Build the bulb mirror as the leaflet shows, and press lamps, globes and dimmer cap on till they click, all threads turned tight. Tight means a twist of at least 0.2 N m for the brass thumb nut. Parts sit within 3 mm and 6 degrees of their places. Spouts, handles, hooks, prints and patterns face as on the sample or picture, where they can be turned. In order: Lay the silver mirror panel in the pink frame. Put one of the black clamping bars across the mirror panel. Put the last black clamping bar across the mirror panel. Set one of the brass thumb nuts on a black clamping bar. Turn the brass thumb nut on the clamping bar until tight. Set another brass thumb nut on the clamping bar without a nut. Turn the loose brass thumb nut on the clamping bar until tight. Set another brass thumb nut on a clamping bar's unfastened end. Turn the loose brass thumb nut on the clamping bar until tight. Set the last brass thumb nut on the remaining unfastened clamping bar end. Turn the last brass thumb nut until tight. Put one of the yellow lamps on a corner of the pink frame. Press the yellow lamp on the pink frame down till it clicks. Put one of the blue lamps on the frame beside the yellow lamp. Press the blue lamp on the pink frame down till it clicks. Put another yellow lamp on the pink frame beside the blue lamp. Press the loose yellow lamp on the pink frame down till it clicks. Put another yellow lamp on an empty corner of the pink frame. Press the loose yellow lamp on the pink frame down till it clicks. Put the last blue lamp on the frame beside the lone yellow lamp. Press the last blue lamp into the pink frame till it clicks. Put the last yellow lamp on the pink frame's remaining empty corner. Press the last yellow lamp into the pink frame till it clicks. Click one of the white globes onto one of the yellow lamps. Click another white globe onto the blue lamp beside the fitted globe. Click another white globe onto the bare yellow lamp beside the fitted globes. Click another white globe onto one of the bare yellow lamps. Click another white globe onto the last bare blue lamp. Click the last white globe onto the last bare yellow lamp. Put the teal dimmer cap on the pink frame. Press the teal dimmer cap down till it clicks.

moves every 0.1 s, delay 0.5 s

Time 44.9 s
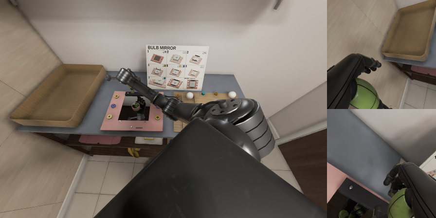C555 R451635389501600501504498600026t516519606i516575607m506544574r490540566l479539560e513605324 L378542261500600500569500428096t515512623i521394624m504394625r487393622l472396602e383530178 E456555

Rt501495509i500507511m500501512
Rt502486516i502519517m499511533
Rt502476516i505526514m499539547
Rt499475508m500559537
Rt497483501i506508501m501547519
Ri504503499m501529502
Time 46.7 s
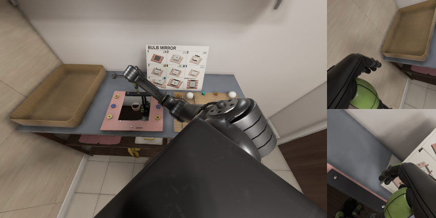C555 R464629385501600502503498600066t515507624i524589625m506588625r490540566l479539560e522609323 L378542261500600500569500428096t515512623i521394624m504394625r487393622l472396602e383530178 E456555

R554496487t500506499i500494499m500494499r500500499l500500499
R554496487t500501500i500496500m501496500r500500501l500500501
R554495487499501500500t500502500i500499500m500499500l500501500
R553495487t500508499i500497500m500497499r500500499l501501499
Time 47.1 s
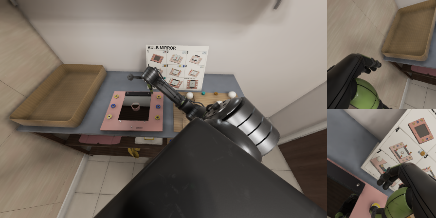C555 R486627379500600502504498600046t515517624i524578626m506578625r490540566l479539560e542613320 L378542261500600500569500428096t515512623i521394624m504394625r487393622l472396602e383531178 E456555

R552497485t500501500i500500501m500499500r499500500l501500500
R552499483t500506500i500497500m500496500r500500498l500500499
R551501480t500496501i500500501m500501501r500500501l500500501
R551503477500501500500
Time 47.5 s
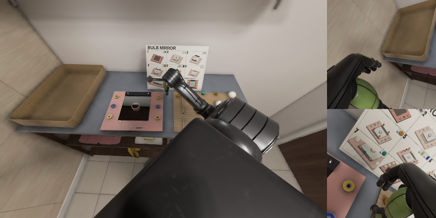C555 R510625374500600502504498600038t515521624i524574625m506573625r490540566l478539559e563613312 L378542261500600500569500428096t515512623i521394624m504394625r487393622l472396602e383531178 E456555

R551503476i500501500
R550503476
R550503476
R550503476
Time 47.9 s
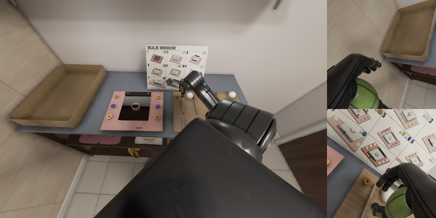C555 R532624367500600502504498600031t515525624i524572625m506571625r490540565l479539559e581610297 L378542261500600500569500428096t515512623i521394624m504394625r487393622l472396602e382531178 E456555

R549503476
R549504477500501500500e499487454
R550504476e492492458
R549504476
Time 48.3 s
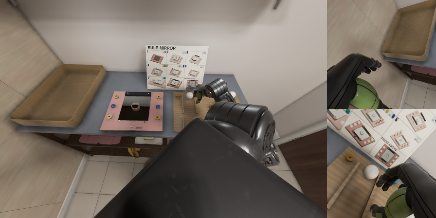C555 R554626357500600502504498600036t515522624i524573625m506573625r490540566l479539560e590607274 L378542261500600500569500428096t515512623i521394624m504394625r487393622l472396602e382531178 E456555

R547504477e496486469
R545506479e490496477
R538512482e487503484
R527519487e491503489
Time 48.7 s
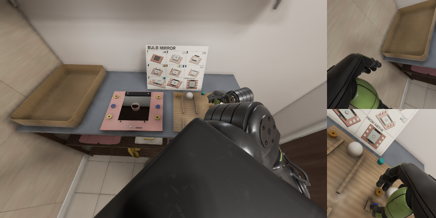C555 R575628346500600502505498600037t515521624i524573625m506573625r490540566l479539560e592601252 L378542261500600500569501428096t515512623i521394624m504394625r487393622l472396602e382531178 E456555

R518523492500501499500e493503493
R511524496e493504497
R506517498e495504499
R502509499
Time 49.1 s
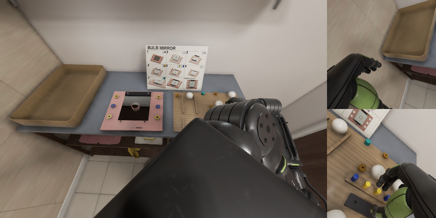C555 R596630337499600502505498600037t515521624i524573625m506573625r490540566l479539560e589597239 L378542261499600500569501428096t515512623i521394624m504394625r487393622l472396602e382530179 E456555

hold
R500500501
hold
hold
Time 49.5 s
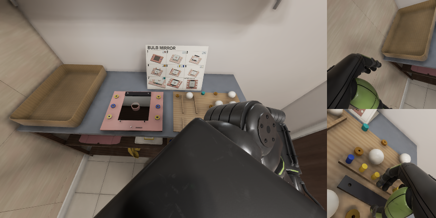C555 R603640333500600502506498600037t515521624i524573625m506573625r490540566l479539560e585598236 L378542261499600500569501428096t515512623i521394624m504394625r487393622l472396602e382531179 E456555

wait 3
R498500501
hold
hold
R500499500
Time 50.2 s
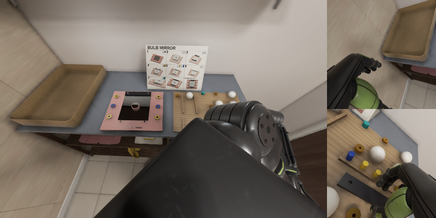C555 R604641333500600502506498600037t515521624i524573625m506573625r490540566l479539560e585599236 L378542261499600500569501428096t515512623i521394624m504394625r487393622l472396602e382530179 E456555

hold
R500500500
R499502501500499500500
R499504501
R499504502500499500500
R499504502499499500500
R499504501
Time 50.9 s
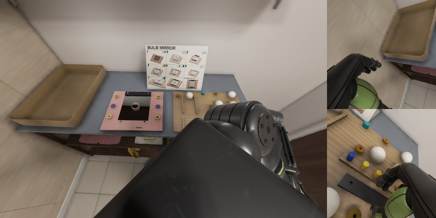C555 R603641333500600502506498600037t515521624i524573625m506573625r490540566l479539560e585599236 L378542261499600500569501428096t515512623i521394624m504394625r487393622l472396602e382530179 E456555

R499505501500499500500
R499505501
R500505500
R500505500
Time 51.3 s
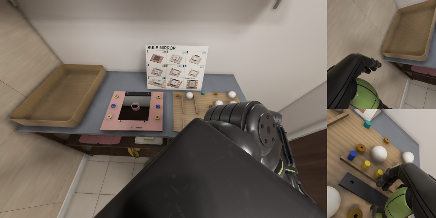C555 R603642334500600502505498600037t515521624i524573625m506573625r490540566l479539560e584599236 L378542261499600500569501428096t515512623i521394624m504394625r487393622l472396602e382530179 E456555

R500505500
R500504500
R500504500
R500500500
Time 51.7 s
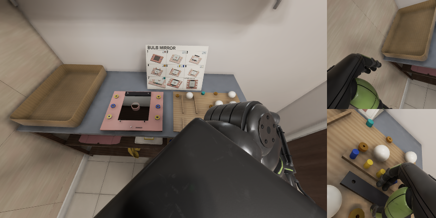C555 R603645334500600501503499600037t515521624i524573625m506573625r490540566l479539560e584600237 L378542261499600500569501428096t515512623i521394624m504394625r487393622l472396602e382530179 E456555

Rt500499500
R500500501
hold
hold
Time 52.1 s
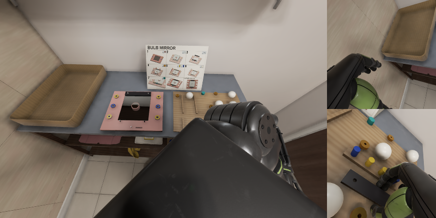C555 R603647334500600502503498600037t515521624i524573625m506573625r490540566l479539560e584600237 L378542261499600500569501428096t515512623i521394624m504394625r487393622l472396602e382530179 E456555

Rt499500500
hold
R500501501
R500502501t500504500i500495500m500495500
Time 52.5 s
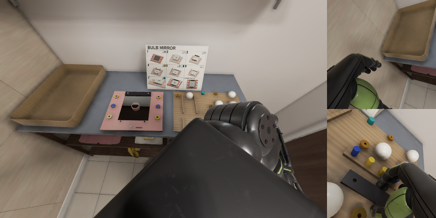C555 R603647334500600501503499600037t515521624i524573625m506573625r490540566l479539560e584600237 L378542261500600500569501428096t515512623i521394624m504394625r487393622l472396602e382530179 E456555

hold
Ri500495500m500495500
Rt500505500i500495500m500495500
R500502501t500505500i500495500m500495500
Rt500501500i500495500m500499500
Rt500504499i500499499m500499499
Rt501509499i499498499m500497499r500500498l500500498
Rt501513497i499496498m500495498r500500497
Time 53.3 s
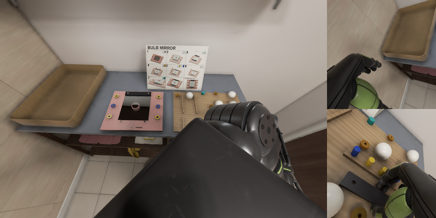C555 R603647334500600501503499600032t515521624i524568625m506568625r490540566l479539560e584600237 L378542261500600500569501428096t515512623i521394624m504394625r487393622l472396602e382530179 E456555

Rt501512498l501500497
Rt501512498i500495499r500500497
Rr500500497l501501498
Rl501500498
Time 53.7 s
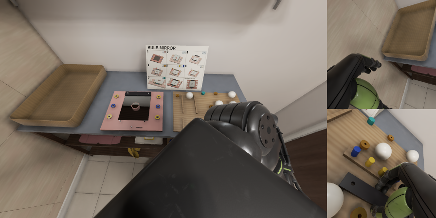C555 R603647334500600501503499600030t515521625i524565626m506566625r490540566l479539560e584600237 L378542261500600500569501428096t515512623i521394624m504394625r487393622l472396602e382530179 E456555

R500501501r500500497l500500498
R500496501
R499488502r500501497l500500498
R498476504
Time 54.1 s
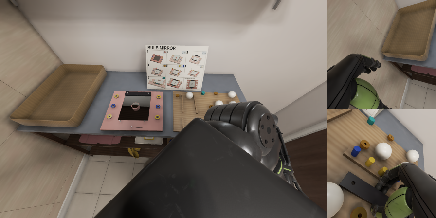C555 R603647334500600501503499600028t515522624i524565625m506565625r490540563l479540557e584600237 L378542261500600500569501428096t515512623i521394624m504394625r487393622l472396602e382530179 E456555

R495470509r500501498l500501498
R488474520
R481482533500501500500
R475489542r500501499l500501499
R471494544
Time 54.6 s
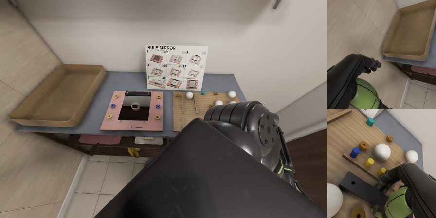C555 R603645334500600501503499600028t515523625i524565625m506566625r490540559l479540554e584599237 L378542261499600500569501428096t515512623i521394624m504394625r487393622l472396602e382530179 E456555

R469496538
R467497526r499501499
R463499503
R459500483500501501500
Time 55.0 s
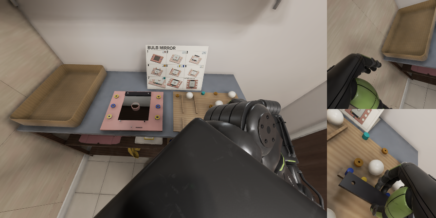C555 R598634342500600501504499600028t515523625i524565625m506566625r490541557l478541552e590599244 L378542261499600500569501428096t515512623i521394624m504394625r487393622l472396602e382530179 E456555

R457501471
R456502468
R457504470e485504477
R459505474500500500500e499494483
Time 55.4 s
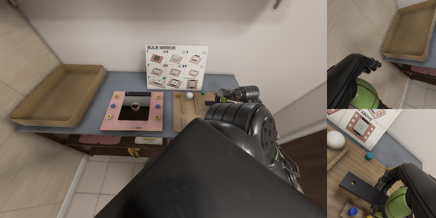C555 R585633358500600501505499600028t515523625i524565625m506566625r490542556l478542551e592604260 L378542261499600500569501428096t515512623i521394624m504394625r487393622l472396602e382530178 E456555

R463509483e508491495
R466512493e507497506
R469513500e502504514
R473512502e501505517
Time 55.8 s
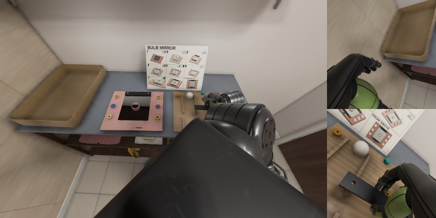C555 R566633348499600501506499600028t515523625i524565625m506566625r490542556l478542551e584608253 L378542261499600500569501428096t515512623i521394624m504394625r487393622l472396602e382530179 E456555

R481509502e499506513
R488506501e496506507
R494503501e496503503
Re499500501
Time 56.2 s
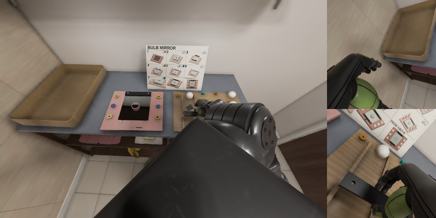C555 R550637340500600502506498600028t515523625i524565625m506566625r490542556l478542551e585607250 L378542261500600500569501428096t515512623i521394624m504394625r487393622l472396602e382530179 E456555

hold
hold
hold
hold
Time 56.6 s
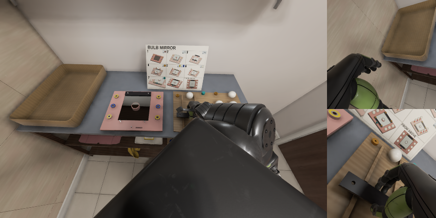C555 R541642340499600501506499600028t515523625i524565625m506566625r490542556l478542551e584609255 L378542261500600500569500428096t515512623i521394624m504394625r487393622l472396602e382530178 E456555

R501499500
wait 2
R501500500
R501501500
R501502500
R500503499
R500504499
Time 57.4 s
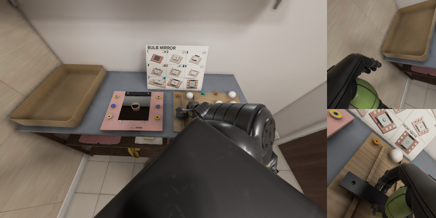C555 R540642341499600501506499600028t515523625i524565625m506566625r490542556l478542551e584609255 L378542261500600500569501428096t515512623i521394624m504394625r487393622l472396602e382530179 E456555

R500505500
R500505500
R500504500
R500499500
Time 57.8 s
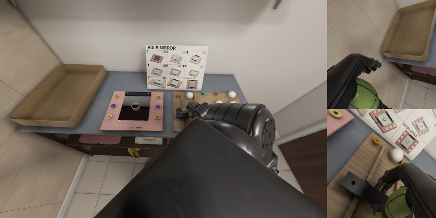C555 R540643341499600502506499600028t515523625i524565625m506566625r490542556l478542551e584609254 L378542261500600500569501428096t515512623i521394624m504394625r487393622l472396602e382530179 E456555

hold
hold
R501500500
hold
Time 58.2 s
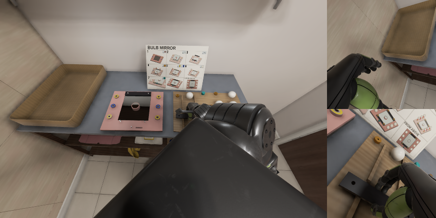C555 R540645341499600502506498600028t515523625i524565625m506566625r490542556l478542551e583609254 L378542261500600500569501428096t515512623i521394624m504394625r487393622l472396602e382530179 E456555

hold
Rt501509498i499496499m500496499
Rt500503500i500499500m500499500
Rt500499500i500501500m500501500
Rt500497500i500503500m500503500
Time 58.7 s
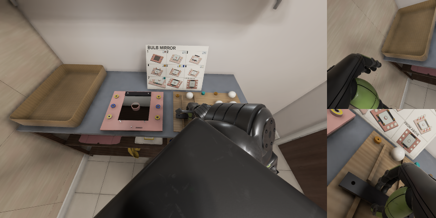C555 R540644340499600501506499600028t515523625i524565625m506566625r490542556l478542551e583609254 L378542261500600500569501428096t515512623i521394624m504394625r487393622l472396602e382530178 E456555

Rt500495500i500505500m500505500
Rt500493500i500509500m500508500r500500503l500499501
Rt500497500i500507500r500499504l501497503
Rt500500499r500498507l501498505
Rt500502500r500500504l501499503
Rr500500504l500500502
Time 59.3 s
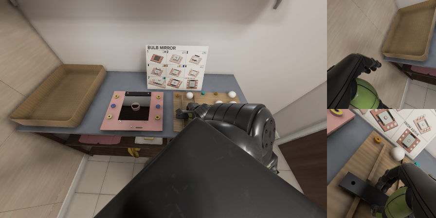C555 R540644340499600501506499600032t515521625i524568626m506568625r490542556l478542551e583609254 L378542261500600500569501428096t515512623i521394624m504394625r487393622l472396602e382530179 E456555

Rl500500502
R503500500r500500502
R506500500r500500502
R510501499l501500502
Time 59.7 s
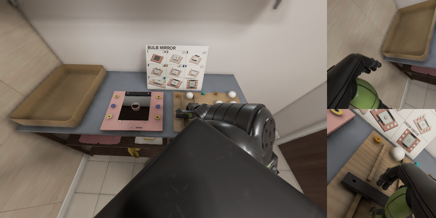C555 R540644340499600501506499600043t515517624i524575626m506575625r490541561l479539555e583609254 L378542261500600500569501428096t515512623i521394624m504394625r487393622l472396602e382530179 E456555

R512501499499499500500r500499501
R513501499r500499501
R513501500500499499500
R511501500
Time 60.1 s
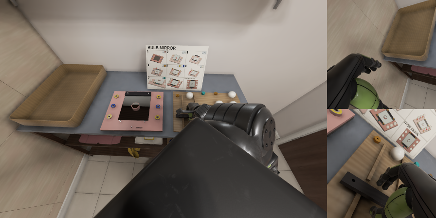C555 R541645340499600501506499600043t515518625i524575626m506575625r490541564l478539557e584609253 L378542261500600500569501428096t515512623i521394624m504394625r487393622l472396602e382530179 E456555

R508500500
R504500499499500500500
hold
hold
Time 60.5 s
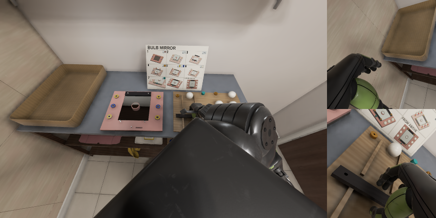C555 R546645340499600500505500600043t515518625i524575626m506575625r490540566l479539559e587606252 L378542261500600500569501428096t515512623i521394624m504394625r487393622l472396602e382530179 E456555

Rt500506500i500494500m500495500
hold
Rt500506500i500494500m500495500
Rt500505500i500494500m500495500
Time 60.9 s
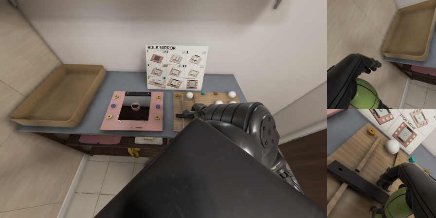C555 R549646339500600500504500600043t515518625i524575626m506575625r490540566l479539559e588604250 L378542261500600500569501428096t515512623i521394624m504394625r487393622l472396602e382530179 E456555

Rt500505500i500494500m500495500
Rt500505500i500494500m500495500
Rt500501500i500493500m500494500
Ri500493499m500499499
Ri499492499
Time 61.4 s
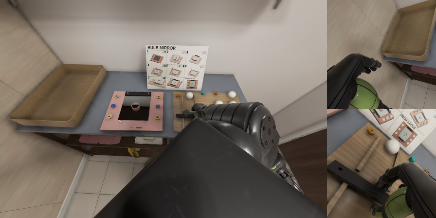C555 R549646339500600500505500600032t515523625i524570626m506571625r490540566l479539559e589604250 L378542261500600500569501428096t515512623i521394624m504394625r487393622l472396602e382530179 E456555

Rt500505499i499496499m500497499
Rt501512497i498494498m500494499r500500499l500500499
Rt501519495i498491497m499491498r500500497l500500497
Rt502522493i498488496m499490496l501500497
